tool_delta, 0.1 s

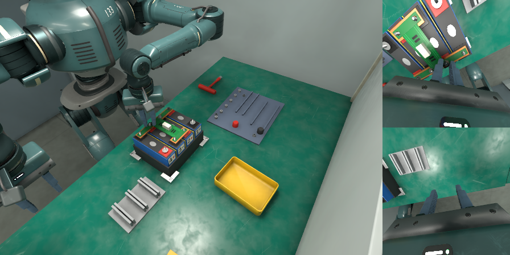R -335 434 210, 0 100 0, -59 0 -81, 46. L -154 497 490, -1 100 0, -99 -1 -14, 16. Base. Camera 1425, -3 73 68, 100 4 0

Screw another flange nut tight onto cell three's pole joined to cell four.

R500500500 L500500500500500443500
